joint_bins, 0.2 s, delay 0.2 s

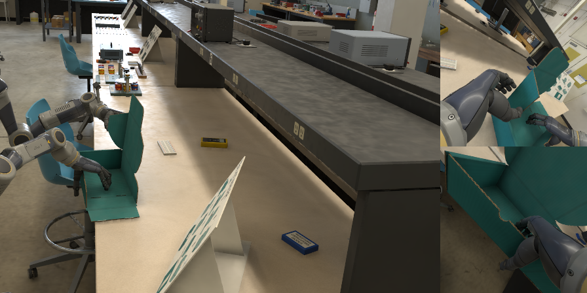R joints 71 61 -113 121 23 -58 49, 418 -156 890, 8 2 -100, 95 29 8, 88, tips 15 -4 125, 21 100 126, 3 99 123, -12 91 122, -27 89 109. L joints 19 27 -14 86 75 -73 20, 538 50 1037, -16 -95 -26, -99 16 4, 48, tips 13 -16 124, 21 -79 125, 4 -79 125, -13 -79 122, -28 -81 109. Torso joints 607. Base. Camera 279 -1758 1623, 33 88 -33, 94 -33 7

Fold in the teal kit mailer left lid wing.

128 129 129 128 131 128 127 199 128 128 128 128 128 128 128 128 128 128 128 128 128 128 128 122 129 126 130 124 134 134 126 129 127 128 128 128 128 128 128 128 128 128 128 128 128 128 128 128 128 128
